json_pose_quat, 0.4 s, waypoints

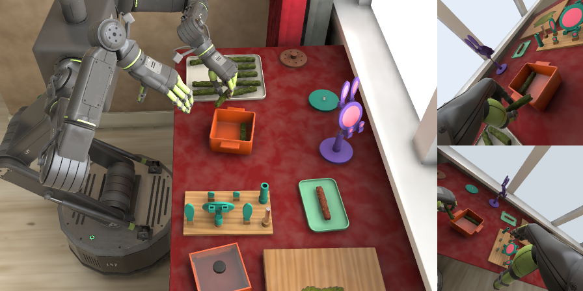R 299 -292 320, -1 0 -100, 100 -7 -1, 96, tips 15 -12 123, 21 106 124, 4 106 125, -13 107 122, -28 104 102. L 439 -24 94, 13 -9 -99, -85 51 -16, 5, tips 15 -32 124, 16 -60 125, 7 -45 64, -10 -41 58, -22 -41 52. Base. Camera 467 -1131 1142, -3 65 -76, 100 4 0
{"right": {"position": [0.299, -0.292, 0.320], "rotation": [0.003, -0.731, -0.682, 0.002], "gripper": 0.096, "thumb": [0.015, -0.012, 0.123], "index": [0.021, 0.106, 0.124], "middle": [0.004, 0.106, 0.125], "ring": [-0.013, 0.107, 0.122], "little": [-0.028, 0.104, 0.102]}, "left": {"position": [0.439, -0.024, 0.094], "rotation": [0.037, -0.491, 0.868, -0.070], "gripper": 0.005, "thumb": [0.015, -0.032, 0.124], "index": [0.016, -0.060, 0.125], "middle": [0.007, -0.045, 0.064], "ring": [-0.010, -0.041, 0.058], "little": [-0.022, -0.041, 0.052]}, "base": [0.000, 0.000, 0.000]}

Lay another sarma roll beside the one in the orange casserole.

{"right": {"position": [0.299, -0.293, 0.320]}, "left": {"position": [0.471, -0.125, 0.094], "rotation": [0.083, -0.669, 0.734, -0.086], "gripper": 0.000, "thumb": [0.016, -0.038, 0.122], "index": [0.016, -0.055, 0.123], "ring": [-0.010, -0.042, 0.058], "little": [-0.021, -0.041, 0.052]}}
